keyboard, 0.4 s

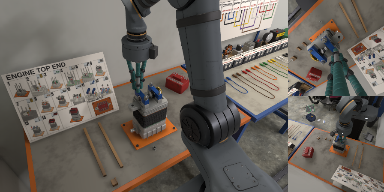R -16 447 582, 1 100 -1, -80 1 -59, 14. Base. Camera 684, 1 65 76, 100 -2 0

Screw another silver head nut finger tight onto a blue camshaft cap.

> a1 q7 z8
